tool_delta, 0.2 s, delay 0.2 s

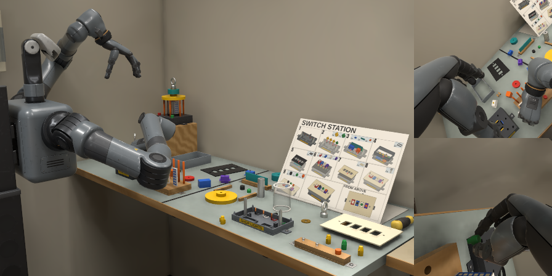R -270 499 1786, -3 87 49, -97 -13 18, 2, tips 16 33 123, 25 60 125, 6 44 66, -13 41 58. L -315 145 1768, 0 100 -1, -88 0 -47, 96, tips 17 13 122, 29 -106 123, 6 -107 125, -18 -107 121. Base. Camera 581, 0 21 98, 100 1 0

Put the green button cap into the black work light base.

R445548525492502487498t501509498i499491497m500501499r500501500 L499499500500500500500 B500500500
